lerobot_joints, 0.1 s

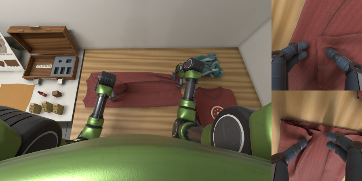R joints 14 2 103 18 -83 149, 474 -293 31, -22 0 -97, -92 -33 21, 40, tips 0 -29 145, 12 28 146, -12 28 146. L joints -15 -11 117 -20 -89 -146, 373 170 37, -29 0 -96, 88 40 -26, 40, tips 0 29 145, 12 -28 146, -12 -28 147. Torso joints 646. Base. Head 0 68. Camera 90 0 827, 37 0 -93, 0 -100 0
{"right_j1.pos": 14.1, "right_j2.pos": 1.6, "right_j3.pos": 103.1, "right_j4.pos": 18.0, "right_j5.pos": -83.0, "right_j6.pos": 149.3, "right_grip.pos": 32, "right_thumb_x.pos": 0.0, "right_thumb_y.pos": -29.3, "right_thumb_z.pos": 145.2, "right_index_x.pos": 11.5, "right_index_y.pos": 27.8, "right_index_z.pos": 146.4, "right_middle_x.pos": -11.5, "right_middle_y.pos": 28.2, "right_middle_z.pos": 146.3, "left_j1.pos": -15.1, "left_j2.pos": -11.2, "left_j3.pos": 116.9, "left_j4.pos": -19.9, "left_j5.pos": -89.3, "left_j6.pos": -146.4, "left_grip.pos": 32, "left_thumb_x.pos": 0.0, "left_thumb_y.pos": 29.0, "left_thumb_z.pos": 145.2, "left_index_x.pos": 11.5, "left_index_y.pos": -28.0, "left_index_z.pos": 146.5, "left_middle_x.pos": -11.5, "left_middle_y.pos": -28.3, "left_middle_z.pos": 146.9, "t1.pos": 646.3, "forward.pos": 0.0, "left.pos": 0.0, "turn_left.pos": 0.0, "pan.pos": -0.1, "tilt.pos": 67.9}

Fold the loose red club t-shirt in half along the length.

{"right_j1.pos": 14.8, "right_j2.pos": -0.1, "right_j3.pos": 105.1, "right_j4.pos": 18.7, "right_j5.pos": -83.8, "right_j6.pos": 148.1, "right_grip.pos": 32, "right_thumb_x.pos": 0.0, "right_thumb_y.pos": -29.5, "right_thumb_z.pos": 145.3, "right_index_x.pos": 11.5, "right_index_y.pos": 28.4, "right_index_z.pos": 146.8, "right_middle_x.pos": -11.5, "right_middle_y.pos": 28.5, "right_middle_z.pos": 146.5, "left_j1.pos": -16.1, "left_j2.pos": -14.2, "left_j3.pos": 119.5, "left_j4.pos": -20.7, "left_j5.pos": -89.8, "left_j6.pos": -144.3, "left_grip.pos": 32, "left_thumb_x.pos": 0.0, "left_thumb_y.pos": 28.9, "left_thumb_z.pos": 145.2, "left_index_x.pos": 11.5, "left_index_y.pos": -28.4, "left_index_z.pos": 146.5, "left_middle_x.pos": -11.5, "left_middle_y.pos": -28.8, "left_middle_z.pos": 146.3, "t1.pos": 646.3, "forward.pos": 0.2, "left.pos": -0.1, "turn_left.pos": 0.0, "pan.pos": -0.1, "tilt.pos": 67.9}
